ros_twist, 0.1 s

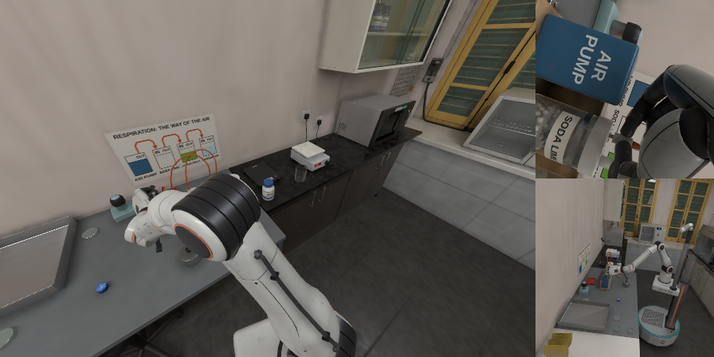R 716 378 158, 82 -46 -36, 49 87 1, 0, tips 25 51 154, 26 78 156, 9 64 89, -15 61 79, -32 59 72. Base. Camera 23 131 719, 75 -25 -62, -31 -95 0

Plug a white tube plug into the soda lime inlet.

twist: {linear: {x: -0.003, y: 0.001, z: -0.011}, angular: {x: 0.05, y: 0.01, z: 0.00}}
gripper: {position: 0.000}
thumb: {thumb_x: 0.000, thumb_y: 0.000, thumb_z: 0.000}
index: {index_x: 0.000, index_y: 0.000, index_z: 0.000}
middle: {middle_x: 0.000, middle_y: 0.000, middle_z: 0.000}
ring: {ring_x: 0.000, ring_y: 0.000, ring_z: 0.000}
little: {little_x: 0.000, little_y: 0.000, little_z: 0.000}
cmd_vel: {linear: {x: 0.000, y: 0.000}, angular: {z: 0.00}}
